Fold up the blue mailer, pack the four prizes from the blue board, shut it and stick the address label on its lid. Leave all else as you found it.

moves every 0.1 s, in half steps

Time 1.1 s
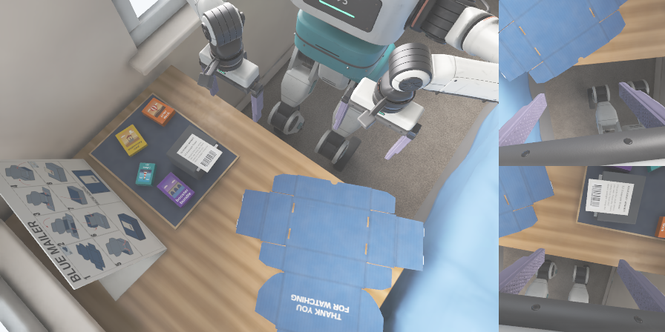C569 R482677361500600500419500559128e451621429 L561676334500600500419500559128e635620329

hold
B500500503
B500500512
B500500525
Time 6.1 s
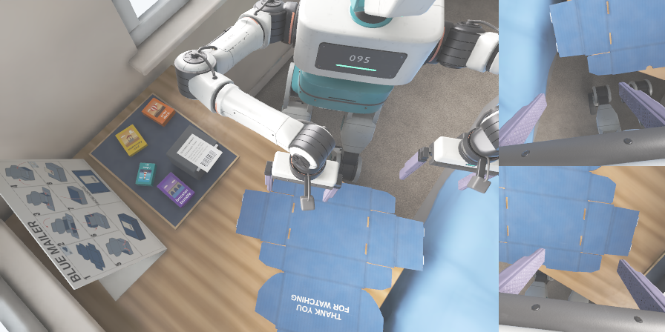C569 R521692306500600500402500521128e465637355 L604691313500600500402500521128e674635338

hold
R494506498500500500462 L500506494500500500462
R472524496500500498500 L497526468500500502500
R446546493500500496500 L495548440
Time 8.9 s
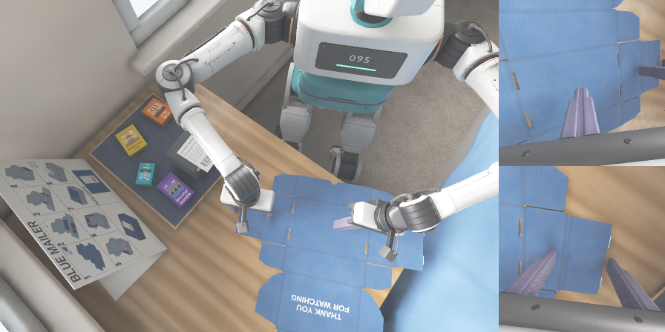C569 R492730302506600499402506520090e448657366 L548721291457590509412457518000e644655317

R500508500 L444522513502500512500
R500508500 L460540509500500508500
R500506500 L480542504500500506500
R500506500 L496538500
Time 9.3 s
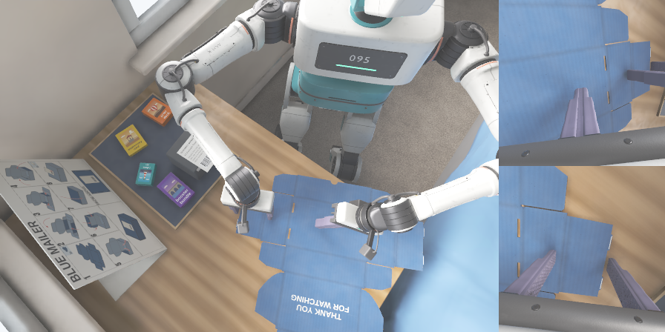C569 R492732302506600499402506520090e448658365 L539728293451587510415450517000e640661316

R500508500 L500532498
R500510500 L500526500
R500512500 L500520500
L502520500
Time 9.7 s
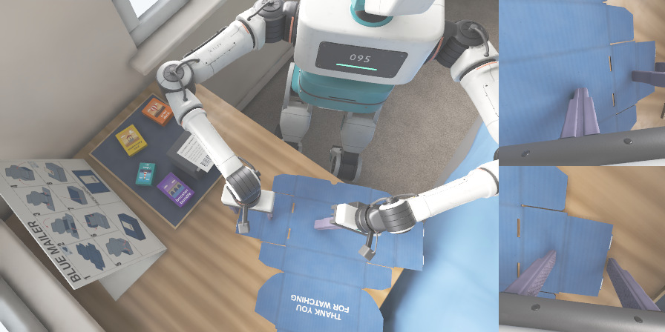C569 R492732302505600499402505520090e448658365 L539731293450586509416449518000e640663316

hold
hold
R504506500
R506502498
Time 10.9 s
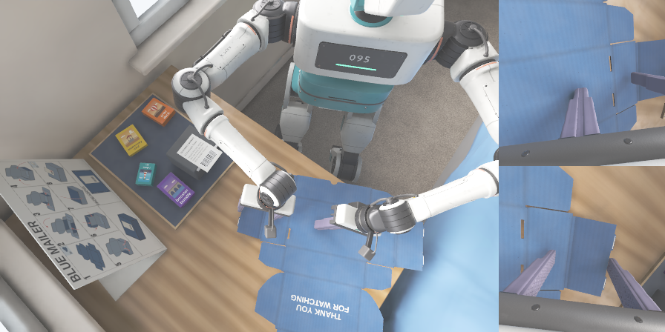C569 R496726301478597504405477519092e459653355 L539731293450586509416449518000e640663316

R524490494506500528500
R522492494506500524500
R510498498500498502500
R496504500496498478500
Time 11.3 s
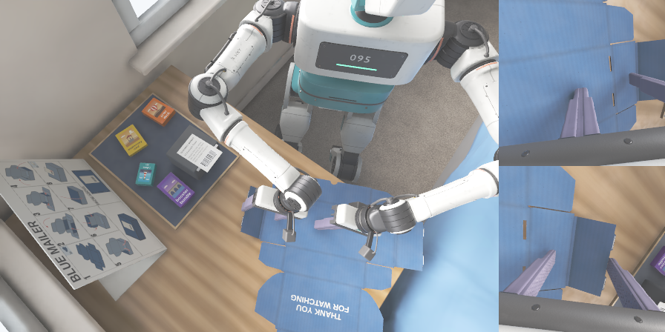C569 R497724301465593507408464519091e469650349 L539731293450586509416449518000e640663316

R486508502493500468500
R484510502493500468500
R484512502493500470500
R486518500493500470500
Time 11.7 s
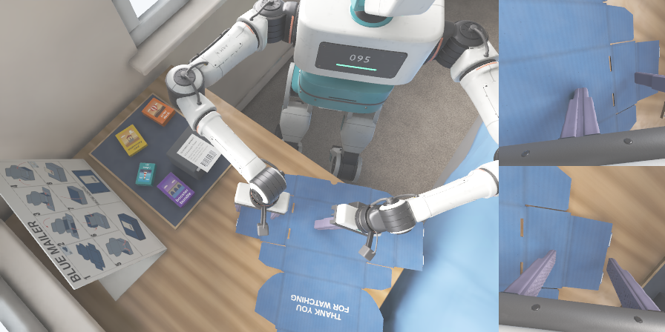C569 R494726302487599502403487520090e455653358 L539731293450586509416449518000e640663316

R492524500493500470500
R498526500496500474500
R508512496498500484500
R516492494e504492496
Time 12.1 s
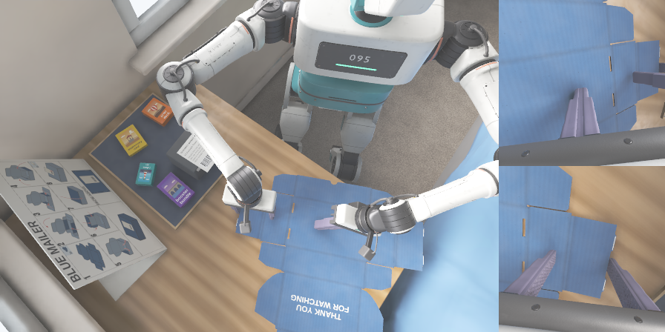C569 R494730302506600499402506520091e448658365 L539731293450586509416449518000e640663316

R522478494
R528468494
R538468491
R546472489
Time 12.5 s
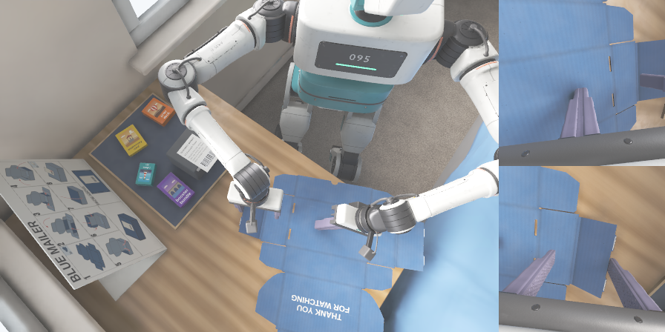C569 R497724301504600499402504520093e451654362 L539731292450586509415450518000e640663316

R552480487
R548492489
R508506498
R466514507
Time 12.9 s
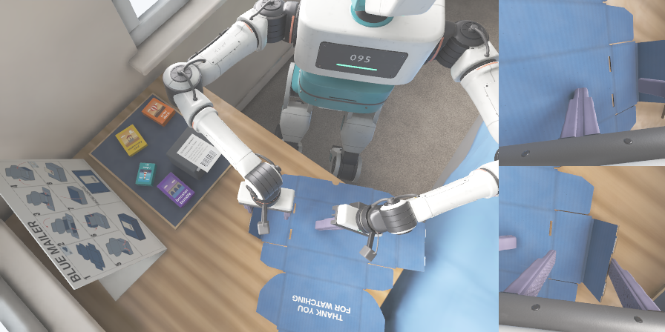C569 R502721300505600499402505520091e454653360 L539731292450586509415450518000e641663316

R444514511
R450502509500500498460 L496514502
R496478500500500498460 L500490502
R546462489500500496460 L508464500500500496500
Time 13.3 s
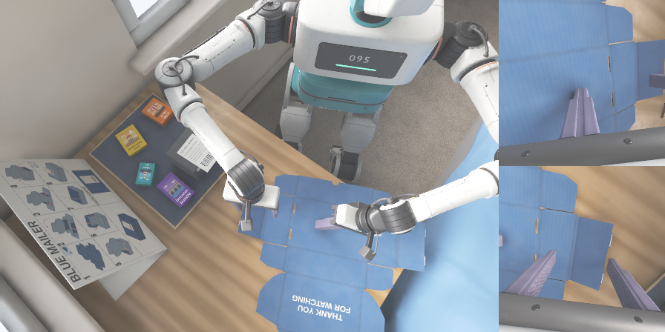C569 R497719301507600499402507520090e449654364 L539729292452587510415451517000e640662316

R580472481498500488500e530486471 L540452491498500492500e520460506
R594492480496500480460 L574462485498500486540
R598504478496500478460 L592476480498500482540
R600506476494500478460 L596484478496500480540
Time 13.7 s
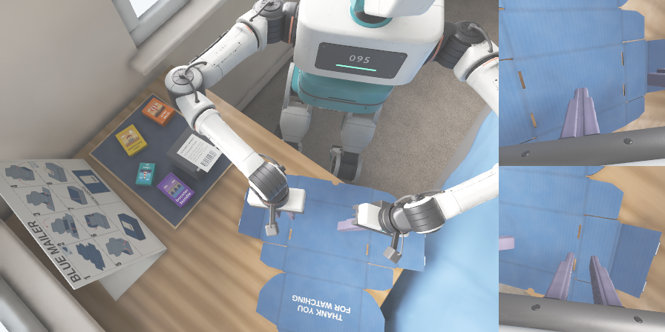C569 R518717297521598496404521519018e455653358 L556721289461592507410461518000e647655318

R600506478494500476472 L598488478496500480540
R600504478494500476500 L600486478496500480540
R598504478496502476500 L600486478496502480540e534476517
R598506478496500476500 L600490478498500480540e534478519
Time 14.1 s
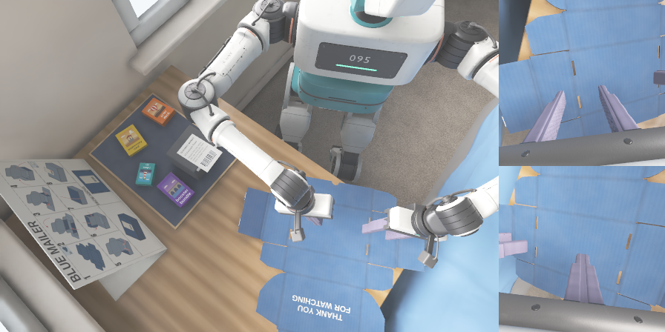C569 R541718292538592493410539519000e462658352 L578718285475597504405475520069e657650322

R592512478494500478500 L596498478498500480531e530486517
R582522481494500480500 L592510478496500478500
R552540489496500488500 L584524481496500478500
R520554496498500494500 L572532485496500480500
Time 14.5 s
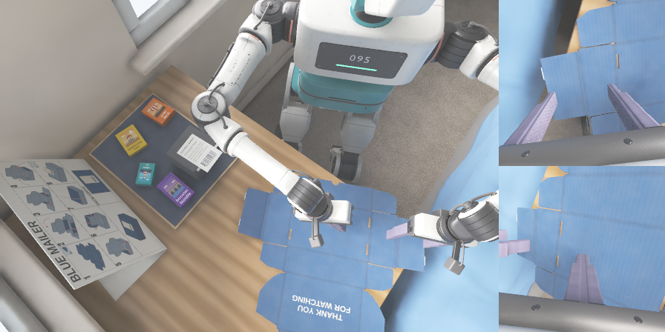C569 R555725289548587490415549517000e469665349 L598721280491600502402490520089e663649326

R504538500 L542522491
L512506498
hold
L500500500
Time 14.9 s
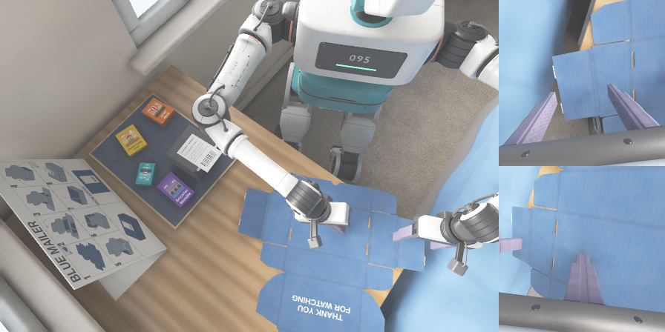C569 R555728289549586490415550517000e469668349 L602723280494600501402493520089e664649326

R500502500 L500504498
R502512498 L502524498
R504524498 L504544496
R504526498 L504542498
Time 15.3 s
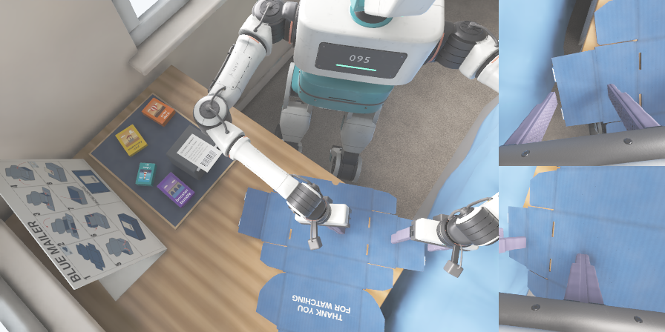C569 R556731289549586490415550517000e469669349 L602729279494600501402494520089e664652326

R502522498 L500528500
R500522500 L496514500
L494504498
L492500500
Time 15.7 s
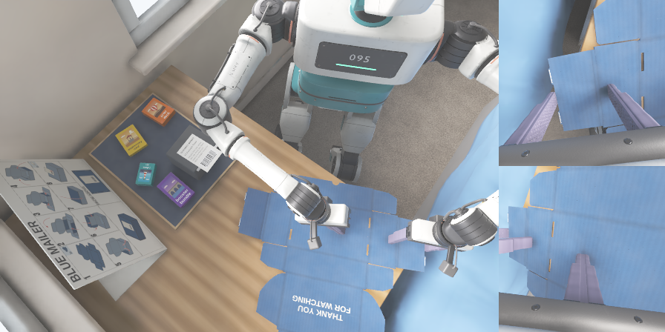C569 R556731289550586490416551517000e469670349 L601732280494600501402494520090e663653325

L490498502500500498500
L488488502498500492500
L486478502498500486500
L482478504498502480500
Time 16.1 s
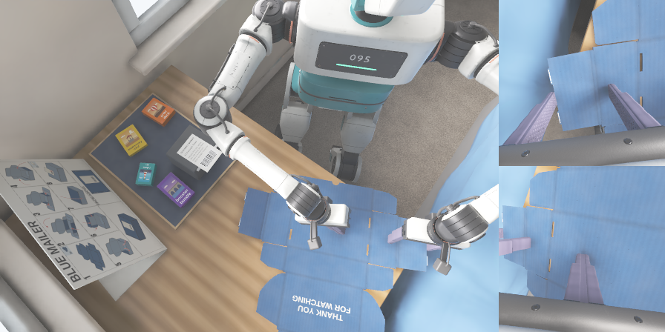C569 R556731289550586490415551517000e469670349 L601729280504600499402504520091e660651324

L480484504496502474500e442470479
L478486504493500470500
L478488504493500470500
L476492504494500472500
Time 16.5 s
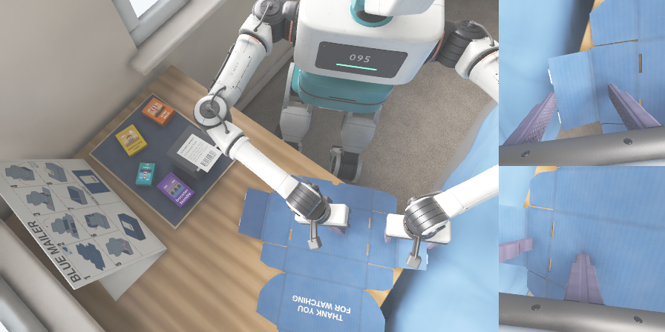C569 R556731289550586490415551517000e469670349 L599725280526597495405526519091e646645319

L478494504496502476500
L490498502500502498500
L504506498504500522500
L514510496507500532500
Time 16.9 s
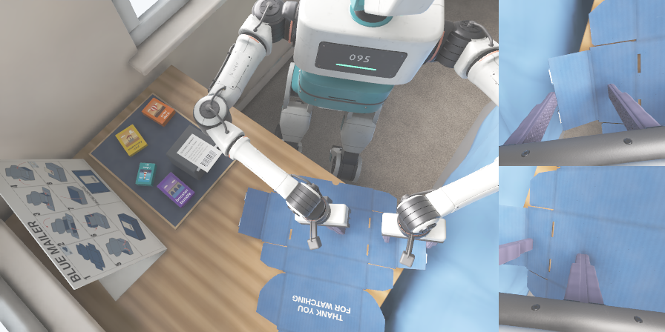C569 R556731289550586490416551517000e469670349 L599725280527596494406528519090e643644318

L516510496509500532500
L514512496509500532500
L512518496507500530500
L510526496506500528500
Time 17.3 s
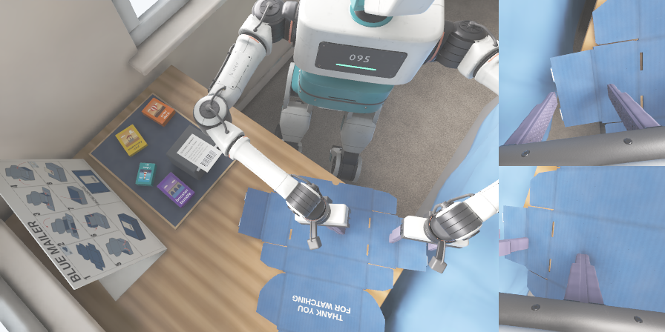C569 R556731289550586490416551517000e469670349 L601727280507600498402507520089e657649323

L502526498506500526500
L492512500504500516500
L482492502502500506500
L478476504
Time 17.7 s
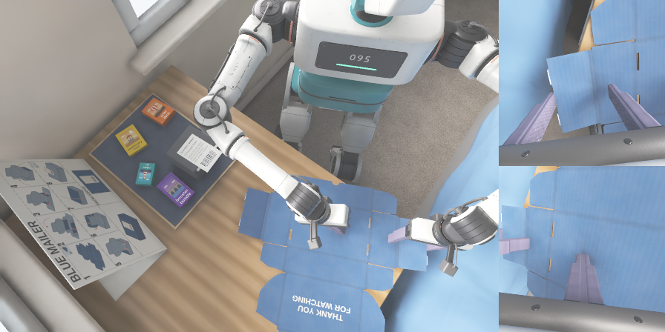C569 R556731289550586490416551517000e469670349 L601729280495600501402495520091e662652325

L470468507
L462470509
L454474509
L448482511e474484490
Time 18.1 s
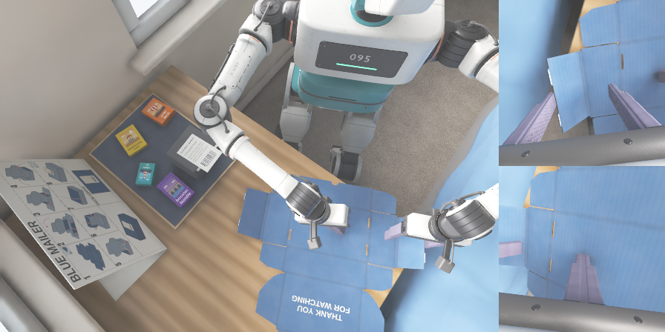C569 R556731289549586489415551517000e469670349 L594721281496600501402496520091e659648324

L452492511
L492506502
L536514491
L556512487
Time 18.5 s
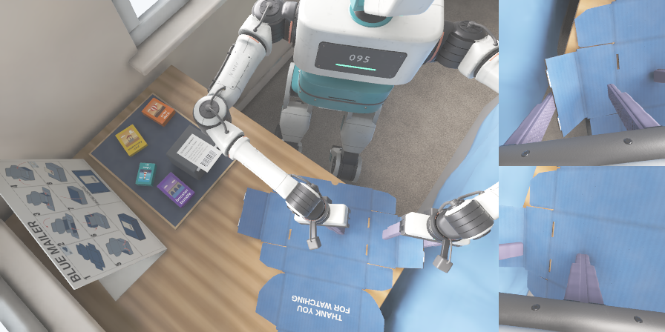C569 R556731289550586490415551517000e469670349 L596722281495600501402495520089e659648324

R502516500 L552502487500500502460
R502490500 L526480492500500498460
R496464498502502502500e502472496 L498464494500500496460
R470456493502500506500e492462502 L484468484500500496500
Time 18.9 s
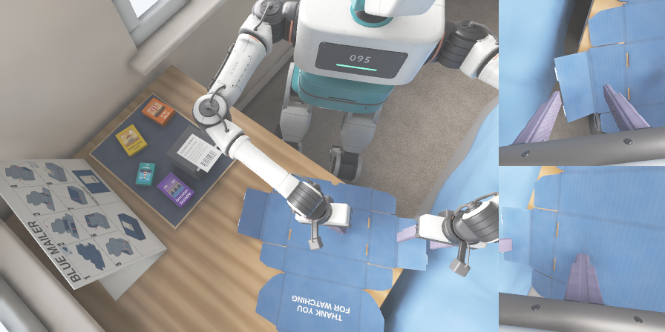C569 R555726288548587490415549518000e469667348 L600717279496600501402495520064e662647326

R438468489502500512500 L481482470498500496460
R420484483504500516500 L483496458498500496460e458492481
R414490482504500518500 L487502452500500496465
R412496484504500520500 L489508452
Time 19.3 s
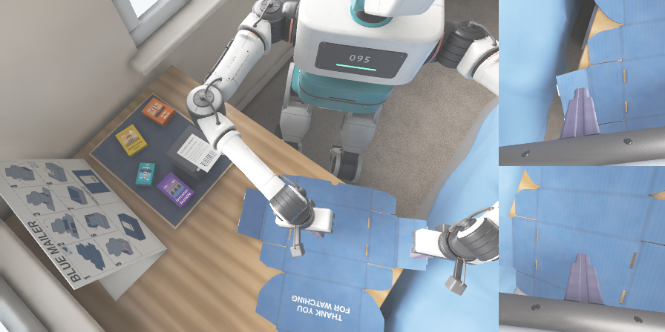C569 R539722285539592492410540519000e467661350 L597715271498600501402498520000e653645322

R410500484504500520500 L487508452498500498500
R410496482504500518500 L485506454
R410496482504500518500 L485508454498500498500
R410496482504500520500 L487516460
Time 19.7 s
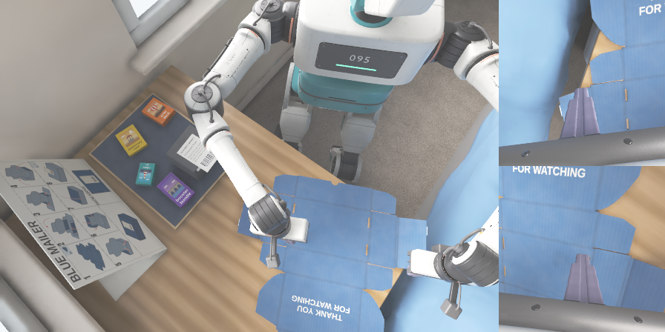C569 R517722280524597496405524520000e466658350 L594718259500600501402499520000e643648318

R410496482502500520500 L489524470
R412500484504500520500 L492530482
R418510485504500522500 L492536494
R438532489504500522500 L494538498
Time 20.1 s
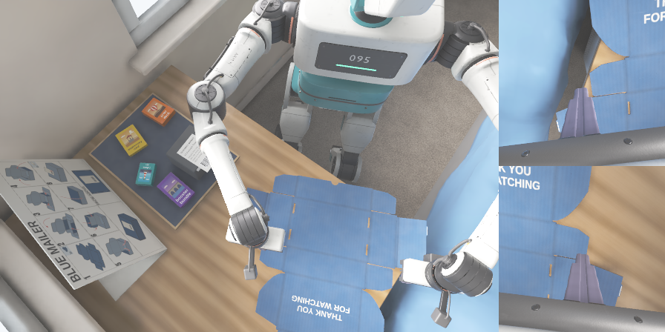C569 R498723277508600499402509520000e468656349 L592725256500600500402500520000e637651316

R460548495504500522500 L494536500
R480536498502500514500 L496522500
hold
hold
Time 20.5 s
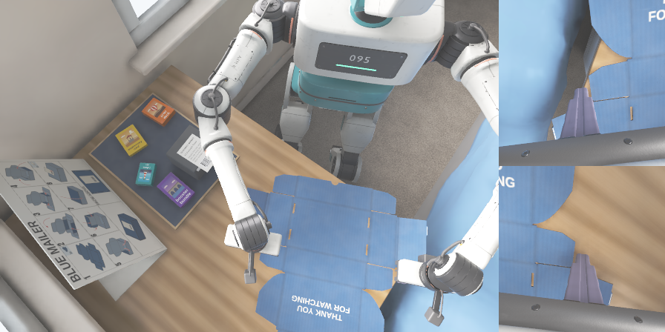C569 R494729276500600500402500520000e471658348 L591729256500600500402500520000e637654315

hold
R502512498 L498512498
R502522496 L496522498
R500522496 L496520498
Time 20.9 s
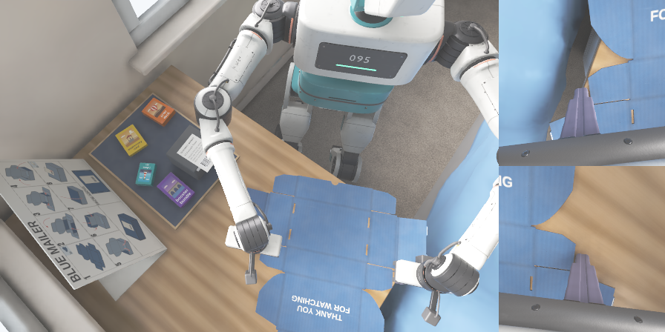C569 R494731276500600500402500520000e471659347 L591731256500600500402500520000e636655315

R500514498 L498512498
R508506498 L492506502
R516500498500500502500 L486500504500498498500
R518490498500500504500 L486488502500500496500
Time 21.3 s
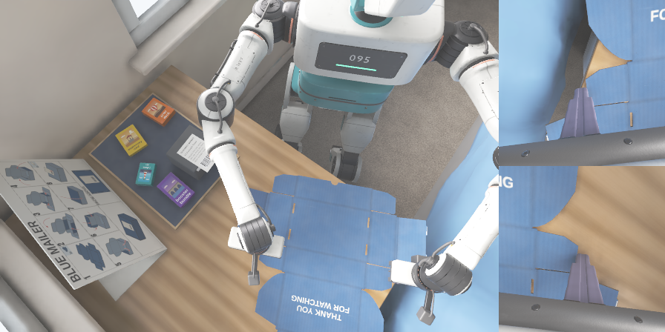C569 R495732275498600500402498520000e473660347 L589732256502600500402502520000e635656315

R512476498502500506500 L490474502498500494500
R514468498502498510500 L486468504496500488500
R518468498502498516500 L484468504496500484500
R520470496504500518500 L480472504496502482500
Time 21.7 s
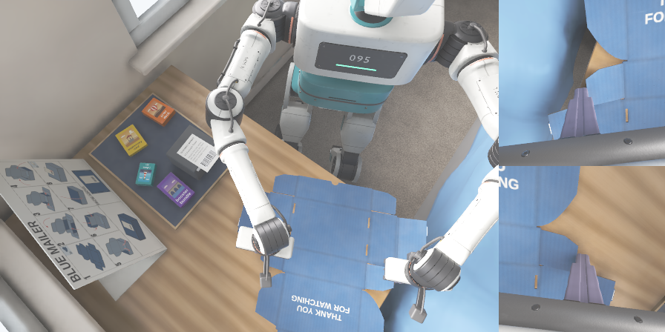C569 R496727275489599502403489520000e478656344 L588726256511599497403512519000e629652315

R524472496504500520500 L478474504496502480500
R526476496504500520500 L476476506496500480500
R524482496504498514500 L478482504498500484500
R508500498500498496500 L494500502502502502500
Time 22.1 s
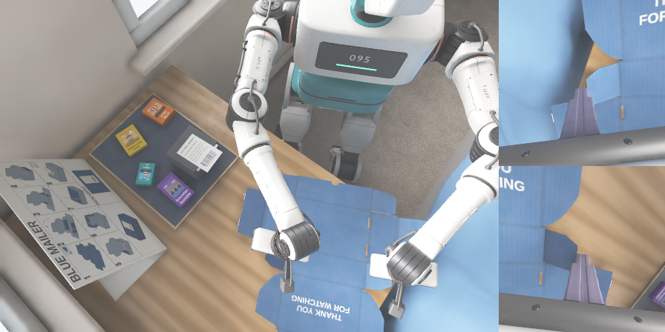C569 R499721275473596506406472520000e491653341 L585720257527596495406528519000e618649315

R488520502496498478500 L514520498504502522500
R480532504493500470500 L522532496507500532500
R482534504493500470500 L520534496507500532500
R486538504494500474500 L514536496504500524500
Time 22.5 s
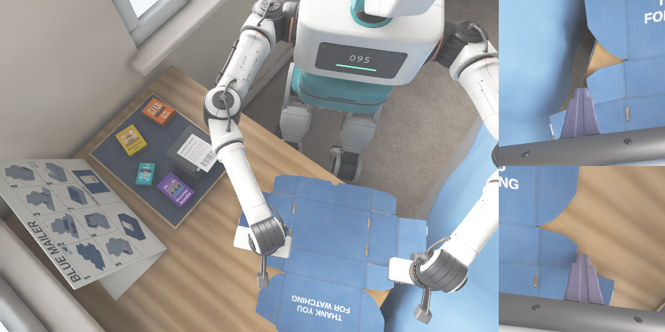C569 R495728275494600501402493520000e477656345 L590727256506600498402506520000e632652315

R492538502496500482500 L508536498504500516500
R496524500498500490500 L504524498502500508500
L502508498
hold
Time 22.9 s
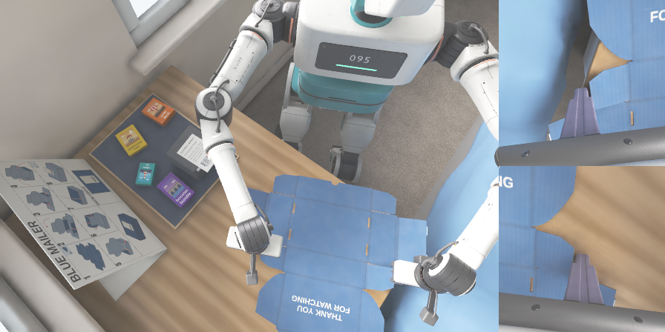C569 R495732275500600500402500520000e472659347 L590731256500600500402500520000e636656315

hold
R510490498 L490490502
R522478496 L478478506
R528466496 L472466506500500502500e482478498
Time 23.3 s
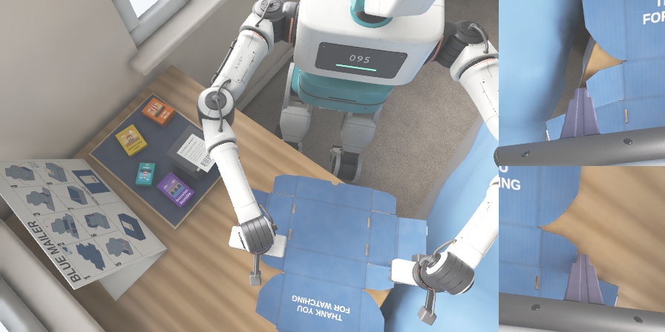C569 R497728275499600500402499520000e473658346 L588728256501600499402501520000e634654315

R538458493500500498500 L462460509
R552462489500500492500 L448462511502500508500
R562474487498500486500 L438472515504500514500
R570490485494498476500 L432490515506502524500
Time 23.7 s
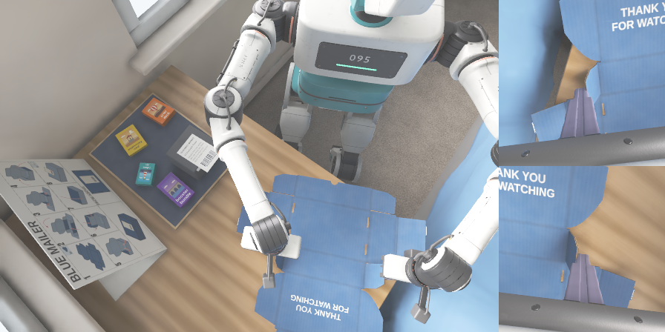C569 R506721273505600499402505520000e478655345 L579721258496600501402495520000e630650315

R562496485493500470500 L438498513507500530500
R558508487493500468500 L440508513507498532500
R556522487493500470500 L444522511507500530500
R546534489496500480500 L454536509504500520500
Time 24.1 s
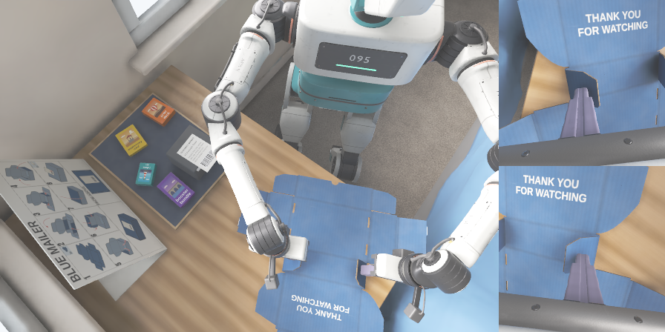C569 R519723271527596495406527519000e476660345 L566722261473596506406473519000e632656315

R536538491498500492500 L464540509
R522536496 L478536506
R512524498 L488524502
R504488498 L496488500
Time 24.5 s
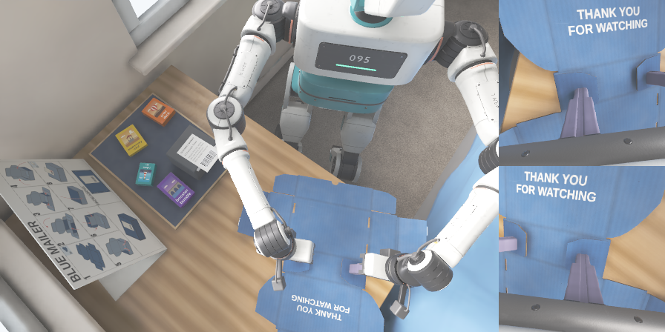C569 R525730269530595494407531519000e479664344 L560730262470595506407470519000e630660314

R500448502 L500452500
R496420508500504500500 L504426502
R492414518500508500500 L506420508500500502500
R499434534504518502500e462454523 L508436522500500504500
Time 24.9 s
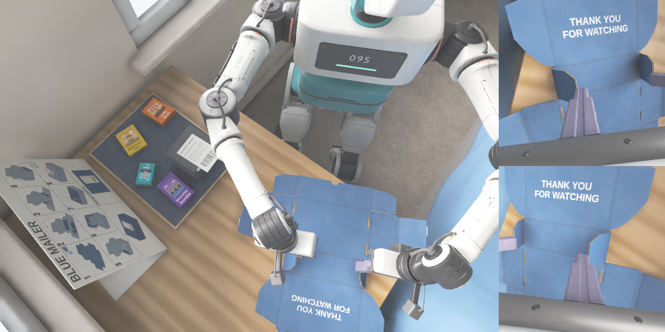C569 R524713272530595493408530524000e475657345 L561714263469595506407468519000e632654315

R507464550506530504500e454466527 L507462538502500506500
R511484556508536504500 L501486546504500508500e546490509
R511494556508536504500 L493500546504502510500
R511498554508536504500 L483508540502502510500
